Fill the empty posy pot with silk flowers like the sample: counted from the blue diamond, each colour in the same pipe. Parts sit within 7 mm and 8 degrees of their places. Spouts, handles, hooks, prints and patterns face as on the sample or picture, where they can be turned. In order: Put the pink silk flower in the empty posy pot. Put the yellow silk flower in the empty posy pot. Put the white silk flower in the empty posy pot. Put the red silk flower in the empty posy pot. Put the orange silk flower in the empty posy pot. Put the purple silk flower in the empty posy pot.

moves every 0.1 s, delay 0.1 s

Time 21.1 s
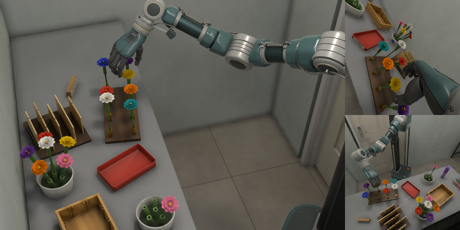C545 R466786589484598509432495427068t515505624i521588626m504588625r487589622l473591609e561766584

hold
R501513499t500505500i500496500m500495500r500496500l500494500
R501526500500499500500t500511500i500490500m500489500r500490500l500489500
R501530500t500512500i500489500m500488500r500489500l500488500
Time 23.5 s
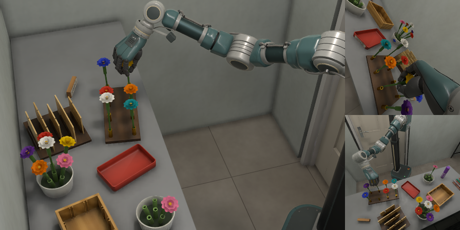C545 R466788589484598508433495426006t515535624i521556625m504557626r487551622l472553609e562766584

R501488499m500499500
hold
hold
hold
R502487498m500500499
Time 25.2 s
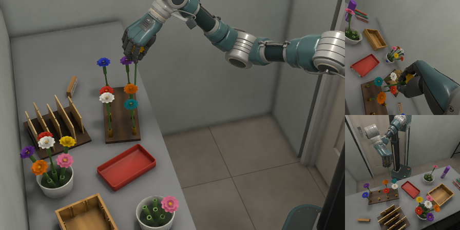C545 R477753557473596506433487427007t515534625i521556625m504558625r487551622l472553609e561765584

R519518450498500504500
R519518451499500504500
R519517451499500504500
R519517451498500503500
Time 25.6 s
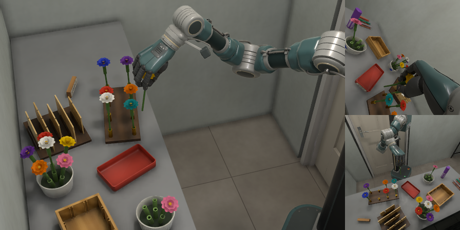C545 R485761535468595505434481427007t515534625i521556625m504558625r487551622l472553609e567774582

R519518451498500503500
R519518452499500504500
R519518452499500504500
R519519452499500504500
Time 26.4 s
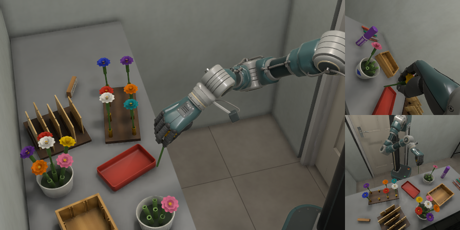C545 R500777494457590502436471428007t515534625i521556625m504558625r487551622l472553609e567782573

R505515483
R502509493500500501500
R502502498
hold
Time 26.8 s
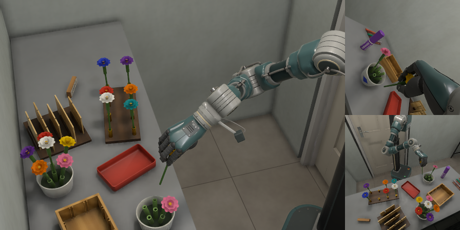C545 R502784485455589501437470428007t515534625i521556625m504558625r487551622l472553609e567785570

hold
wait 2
R501499501
hold
R501500501
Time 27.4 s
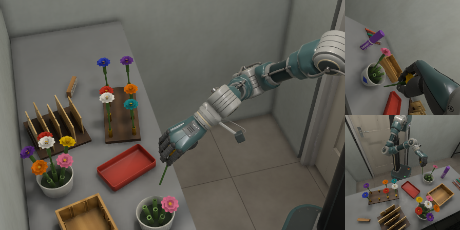C545 R502784485455589501437469428007t515534625i521556625m504558625r487551622l472553609e568785570

hold
hold
hold
R506500491
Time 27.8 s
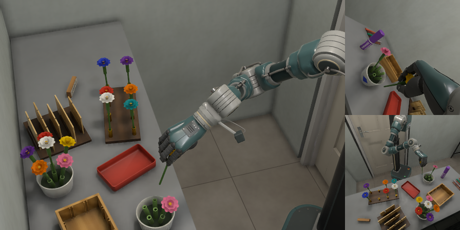C545 R502784485455589501437469428007t515534625i521556625m504558625r487551622l472553609e568785570

R512501481
R515502474500500499500
R516503472
R513504477499499499500
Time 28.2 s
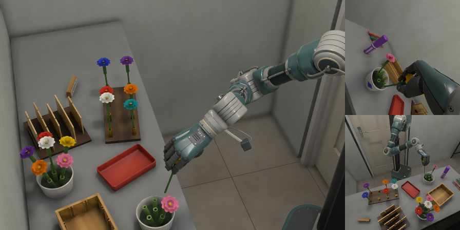C545 R507785477456590501437470428007t515534625i521556625m504558625r487551622l472553609e565786565

R508505484
R502505492
R498504497
R496504500
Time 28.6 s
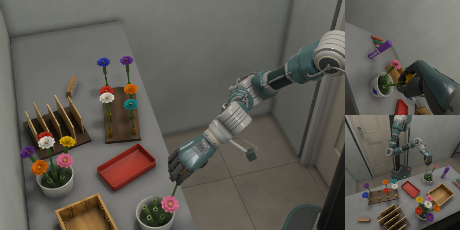C545 R509787470457590500437470428007t515534625i521556625m504558625r487551622l472553609e564788559

R496505500
R496505500
R496504500
R496503501
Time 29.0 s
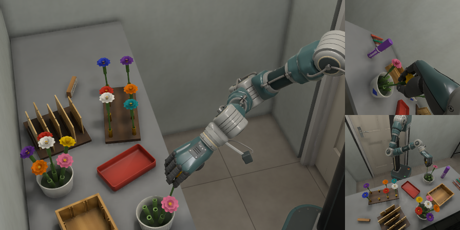C545 R507789470457590500437470428007t515534625i521556625m504558625r487551622l472553609e564788559

R497504501
R499504500
R501505499
hold
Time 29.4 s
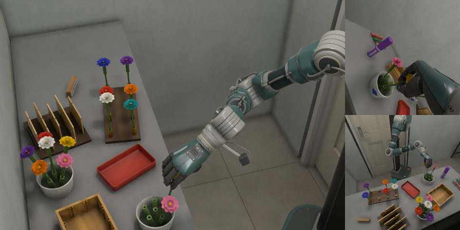C545 R505791470457590500437470428007t515534625i521556625m504558625r487551622l472553609e565788560

hold
hold
R501504500500501501500e500499502
R500509499
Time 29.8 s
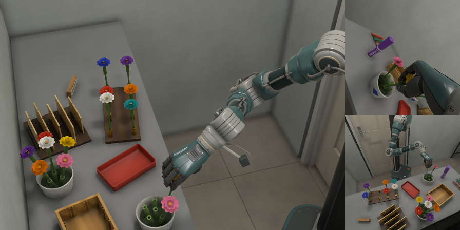C545 R505792470456590500437470428007t515534625i521556625m504558625r487551622l472553609e565789560

R498512499
R498512499t500501499
R498510499
R499507500
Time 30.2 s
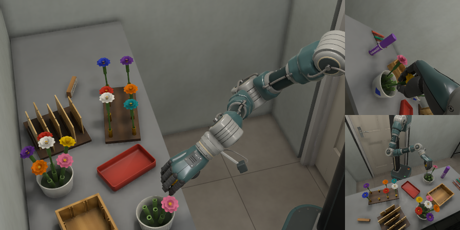C545 R504798469456590501437470429007t515534624i521556625m504558625r487551622l472553609e566789560

Rt500502500m500499500
hold
R501500500
Rt500503499i500498499m500499500r500499500l500499500
Ri500498500
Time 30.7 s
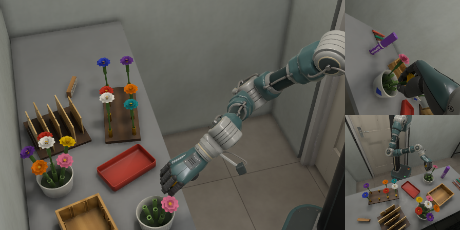C545 R504799469456590501437470429007t515535625i521556625m504557625r487551622l472553609e567790560

hold
Rt500501500i500499500
R501498501t500500501i500500499m500501500r500501500l500501500
R502498501t500499500i500502500r500502500l500502500
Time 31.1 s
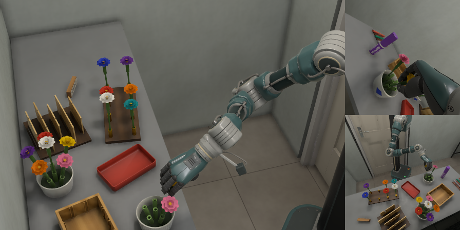C545 R504799469456590501437470429006t515535624i521555625m504557625r487551622l472553609e567790560

R502497500t500498500i500503500m500502500r500503500l500503500
R502495500t500497500i500503500m500503500r500503500l500503500
R503492501t500497500i500503500m500504500r500503500l500504500
R504490502t500492500i500509500m500508500r500508499l499511500
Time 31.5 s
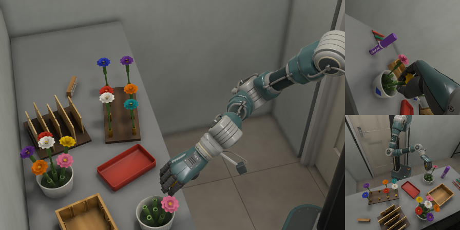C545 R504798469456590501437470429011t515532625i521558625m504560625r487554622l472556609e567790560

R505488502t500488500i500514500m500513500r500520500l500518500
R506485502t500484500i500518500m500516500r500523500l500520500
R506482502t500483500i500519500m500517500r500519501l499520500
R505479505t500484500i500517500m500517500r500517500l501516500
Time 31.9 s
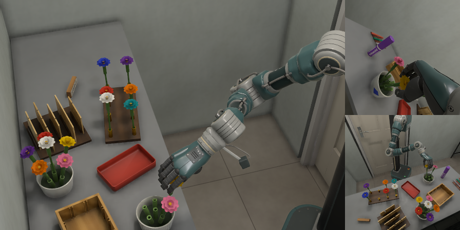C545 R506792470456590501437469429040t515519625i521574625m504574625r487574622l472575609e565789560

R502474510500500499500m500511500r500512500
R495473521501500498500
R486475532501500497500l501502500
R478480540501500496500l500502499
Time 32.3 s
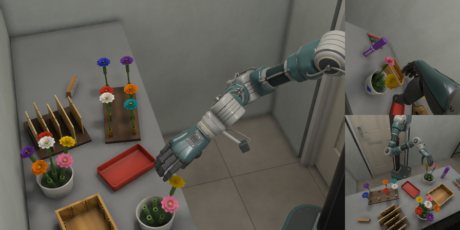C545 R504782477458591501437471428067t515506625i521588625m504588625r487588622l473588609e562785562

R473485543501500495500
R471489543502500495500
R470492543502500495500
R470494543502500496500
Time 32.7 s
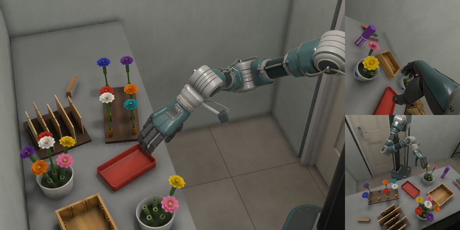C545 R492776495465594503435478428068t515505625i521588625m504588625r487589622l473587610e562779570

R470496543501500496500l499504499
R469496543501500496500
R469496543502500496500
R469496543502500496500
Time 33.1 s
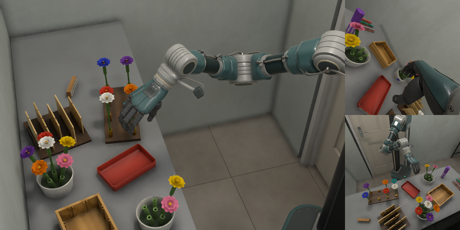C545 R478775514471596504434483427068t515505625i521588625m504588625r487589622l473590609e561776574

R469497543502500495500
R469498543502500495500
R470498543502500496500
R471500541501500496500
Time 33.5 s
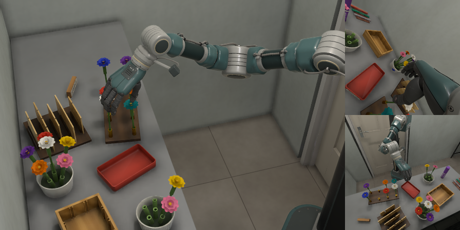C545 R464774533479597507433491426068t515505625i521588625m504588625r487589622l472591609e556769575

R473502537501500497500
R479505529502501498500
R486507520502501499500
R493507511501500499500
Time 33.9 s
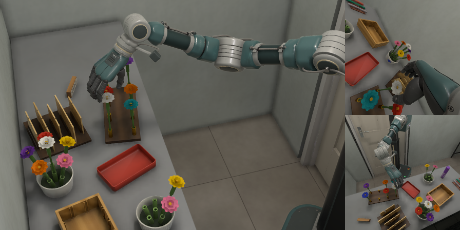C545 R453776548484598508432495426068t515505625i521588625m504588625r487589622l472591609e550761574

R499503504
hold
R502499500
hold
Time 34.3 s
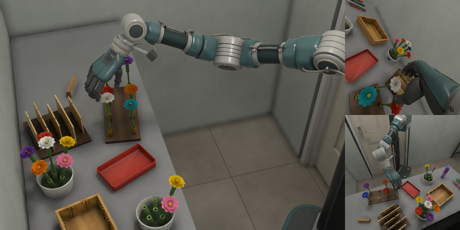C545 R452777550484598509433496426068t515505625i521588625m504588625r487589622l472591609e549759574

R501507500t500504500i500494500m500494500r500495500l500495500
R501521500t500510500i500488500m500489500r500489500l500489500
R501529500t500510500i500487500m500488500r500488500l500488500
R501527500t500510500i500488500m500488500r500488500l500489500
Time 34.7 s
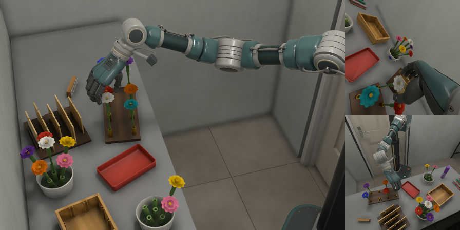C545 R452784550485598509433496426054t515511625i521580625m504581625r487581622l473582609e550761574

R501521499500500501500t500509500i500488500m500488500r500488500l500487500e504506500
R502514499t500510500i500488500m500488500r500487500l500488500
R502509500t500511500i500488500m500487500r500487500l500488500
R502505500t500512500i500495500m500494500r500494500l500495500
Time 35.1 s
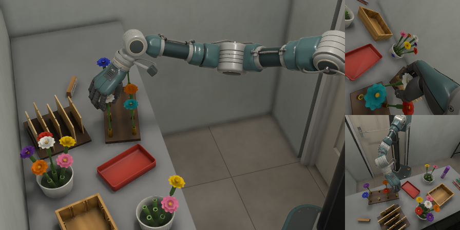C545 R452792550484598509433496426028t515522625i521565625m504566626r487566622l472567609e552764574

R501502500t500512500i500495500m500494500r500494500l500495500
Rt500503499m500498500l500497500
Rt500506498i500493499m500495499
R502499500t500502500i500499500m500499500
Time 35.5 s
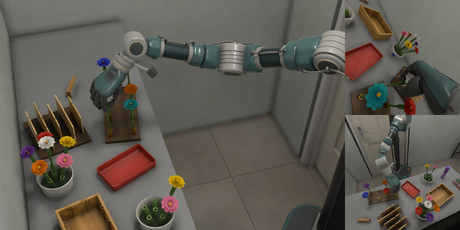C545 R451793550484598509433496426011t515533625i521559625m504559626r487559622l472561609e553765574

Rt500506499i500499499m500499499
Rt501509498i500498499m500498499r500495500l500495500
Rt501511496i500496498m501497498
Rt500509497m501496498
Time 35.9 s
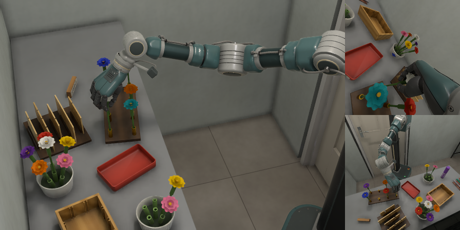C545 R452793550484598509433495426005t516537624i521557625m504558625r487556622l472558609e553765574

Ri500495498m501495498
R502499499t500504499i500497500m500496499
hold
hold
R502499500t500504499i500498499m500497499
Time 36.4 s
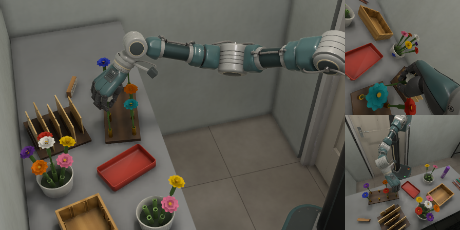C545 R452793550484598509433496426004t516537624i521556625m504558625r487554622l472556609e553765574

Rt500503499i500500499m500499499
R502498500t499501500i500501500
R502494500
R502489500t499502499i500499500m500498499r500499500l500499500
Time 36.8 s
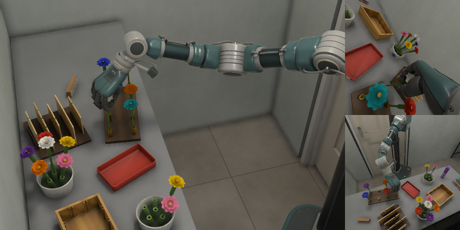C545 R452793550484598509433496426006t515537624i521557625m504558625r487554622l472556609e553765574

R501483500
R502479500
R502475499t500502500
R502472499
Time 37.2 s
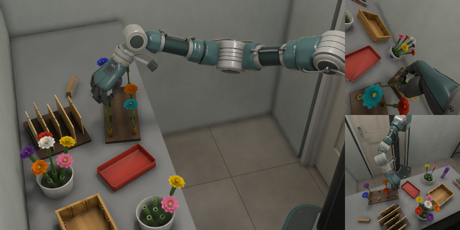C545 R452786550484598509433495426005t515537624i521557625m504558625r487553622l472555609e552763574

R501474500
R501480500
R502489500
hold
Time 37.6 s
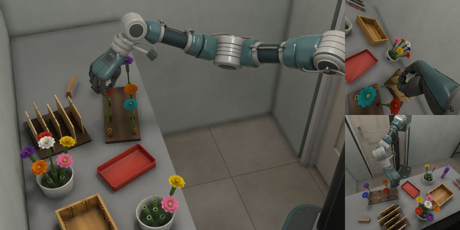C545 R452776550484598509433496426005t515537624i521557625m504558625r487553622l472555609e549759574

hold
Rt500501499m500498500
R502498498
R505492492i499500500
R509487483
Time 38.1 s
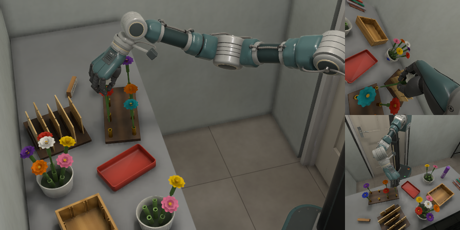C545 R452776550484598509432496426006t515537624i521557625m503558625r487553622l472555609e549758574

R513486471
R517487461
R519489455
R520491453e497496498
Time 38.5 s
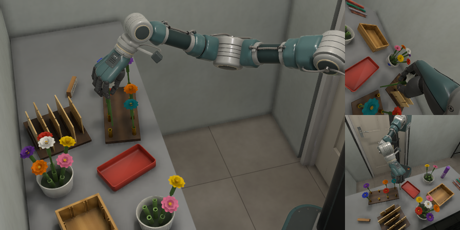C545 R456770538483598509432496426006t515536624i520557625m503558625r487553622l472555609e549759574

R520492452500500500500
R521493452
R521493452500500500500
R521493452
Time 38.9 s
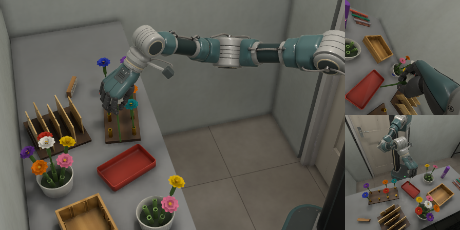C545 R465767517483598510432496426006t515536624i520557625m503558625r487553622l472555609e548757573

R520494452
R520495452500500500500
R521495452e486465494
R521496452
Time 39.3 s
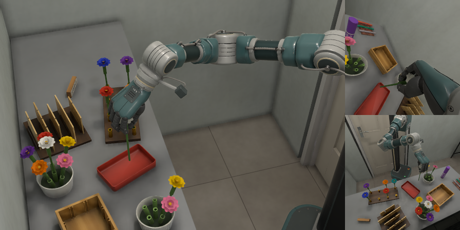C545 R473765496483598511432497427006t515536624i520557625m503558625r487553622l472555609e543749570

R519498456
R517500462t499502500
R513504473e496436488
R509507482e498462486
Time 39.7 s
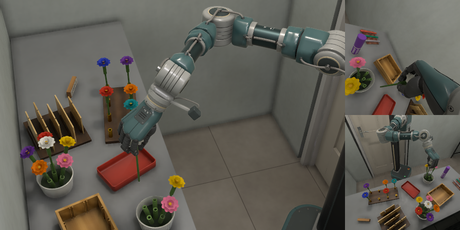C545 R481765477483598511432497427006t515536624i520557625m503558625r487553622l472555609e537722566

R505505491e498486490
Ri501500500e499498497
R501498501500500500500t499501499m501499499
hold
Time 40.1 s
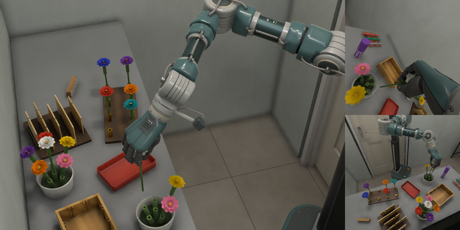C545 R483767472484598511432497427006t515536624i521557625m503558626r487553622l472555609e537712563

R502499500
R503500499t500502500
R509505495
R517510491
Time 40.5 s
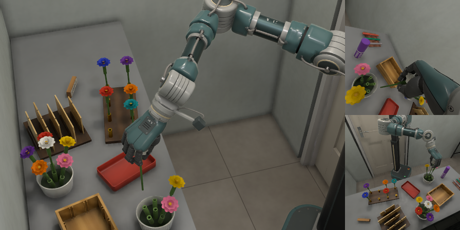C545 R483767472484598511432497427007t515536624i521557625m504558625r487553622l472555609e537711562

R522513487500499501500
R523515486
R520514488
R514512492
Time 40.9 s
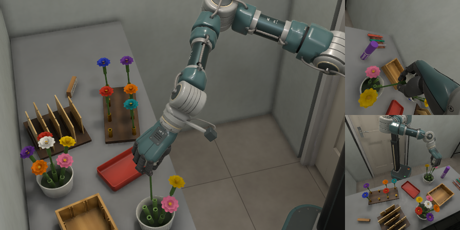C545 R491773467483598511433497426006t515536624i521557625m504558625r487553622l472555609e536708558

R506509497
R500507500
R497506501
R498506501
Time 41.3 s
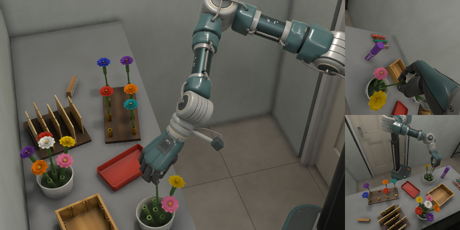C545 R493777465483598511433497426006t515536624i521557625m504558625r487553622l472555609e536706556

R499505501
R499505501
R498505501
R499505500
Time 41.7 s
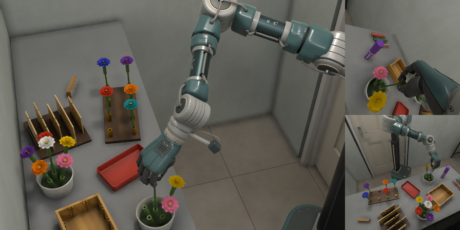C545 R492780465483598511433497426006t515536624i521557625m504558625r487553622l472555609e535706555

R501505500
R502505501
R502502501t501502500
hold
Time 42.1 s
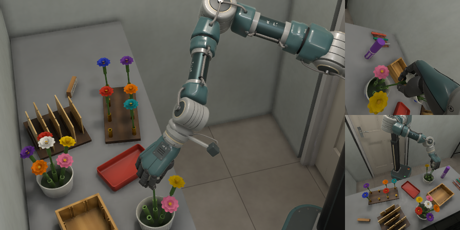C545 R491782465483598511433497426006t515536624i521557625m504558625r487553622l472555609e535707554

hold
R502503501500500501500t500502499m500499500
R502508501t500501499
R502512501
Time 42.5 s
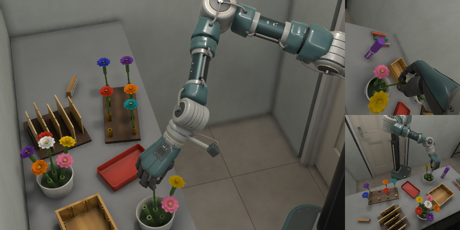C545 R491783465483598511433496426006t516537625i521557625m504558625r487553622l472555609e535707554

R502512500
R502510500t500502500m500498499
R501507500
hold
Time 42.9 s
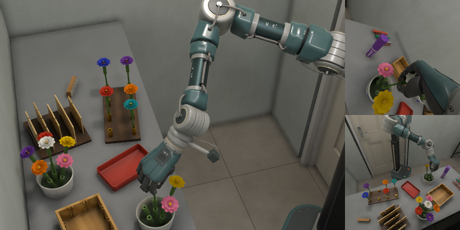C545 R492789465482598511433496426007t516536624i521557625m504558626r487553622l472555609e534707552

R502500500i499499500l500499500
Rm500499500
hold
Ri501500500
Rt499501499
R501500501
hold
Rt500501500i499500500
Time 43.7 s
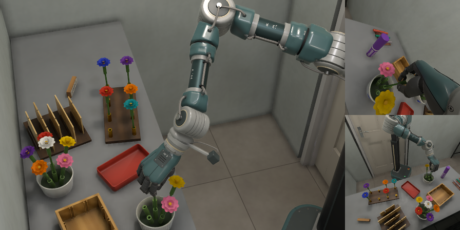C545 R492790465482598511433496426006t515536624i522557625m504558626r487553622l472554609e534708552

Rt500502500i499499500
hold
Rm500498499
Rt500501500m500499500
R501498501t500500499i500501500m500501500
Rt500499500r500501500l500501500
R501497500t500498500i500503500m500502500r500502500l500502500
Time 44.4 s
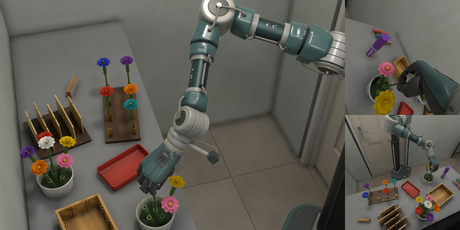C545 R491789465482598511433496426007t515536624i521557625m504558626r487553622l472554609e534708552

R502495500t500497500i500503500m500503500r500503500l500503500
R502492500t500497500i500504500m500503500r500504500l500504500
R502489501t500492500i500508500m500508500r500512500l500509500
R502487501t500487500i500513500m500512500r500515500l500515500
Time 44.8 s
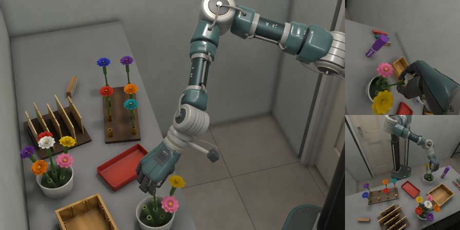C545 R492787465482598511433496426014t515533624i521561625m504562626r487556622l472557609e535707552

R502484501t500483500i500516500m500516500r500517500l500520500
R502482501t500482500i500518500m500517500r500519500l499521501
R501478503t500483500i500516500m500516500r501515500l500517500
R501472506r500514499l502510500e503507514
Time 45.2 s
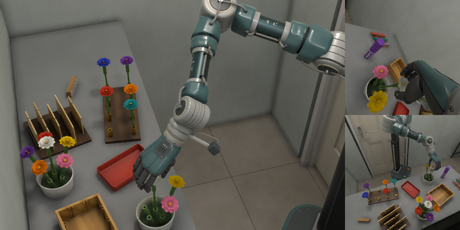C545 R492780465482598511433496426051t515514624i521580626m504580626r487578622l471581610e535707555

R500469515l502504499e504527526
R499470528500501500500l501502499e504562533
R498476538l500503499e509591527
R496486546500501500500e516590518
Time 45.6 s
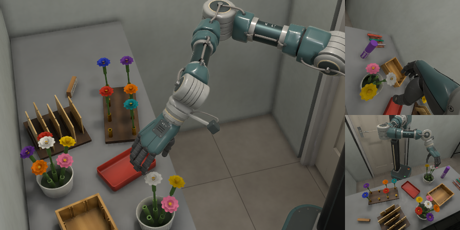C545 R491768474482598511432496427068t515505624i521588625m504588626r487589621l473588609e537721565

R494495551500502500500e522571515
R492501554
R490504554501502500500
R488507553501502500500
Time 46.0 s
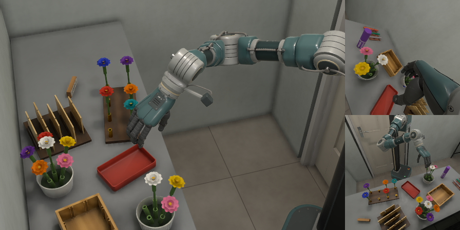C545 R488766495483598510431495428068t515505624i521588625m504588626r487589621l473591609e546753572

R485509552501502500500
R483510551
R483509550500502500500
R481509549
